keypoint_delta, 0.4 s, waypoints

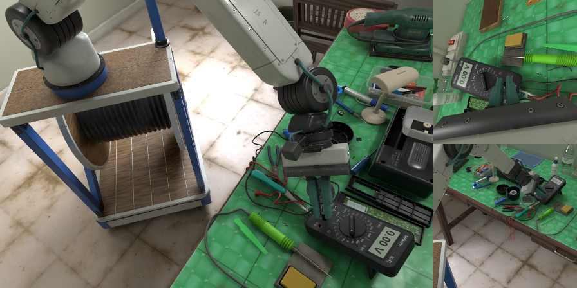R 148 521 239, 10 70 -71, -90 36 24, 8. Camera 582, -8 78 62, 100 10 0

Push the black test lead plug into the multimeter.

R500510498494502502508496498
